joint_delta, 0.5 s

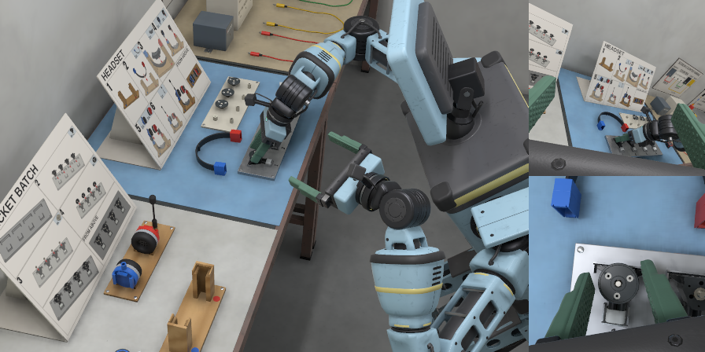R joints 126 64 -92 118 -114 74 59, 557 -308 43, 44 -2 -90, -2 -100 1, 45. L joints 99 48 -17 134 -107 63 49, 479 149 393, 67 -74 -7, -67 -64 36, 110. Torso joints 260. Base. Camera 684 1286 1350, -7 -75 -66, -100 7 3

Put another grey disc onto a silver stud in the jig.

R514511516490525514476504 L501500499500499500500500 B500500500
